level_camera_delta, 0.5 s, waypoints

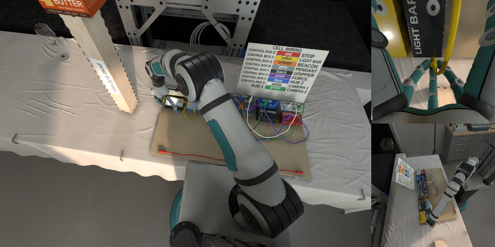R -129 805 577, 3 100 -1, -89 3 -45, 83, tips 0 -118 127, 112 -37 129, 9 10 148, -10 13 147, -10 -6 148. Base. Camera 869, 0 88 47, 100 0 0

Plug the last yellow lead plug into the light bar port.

R524409496498544494485t500500500i500500500m490490493r500500500l511507493 B500500500
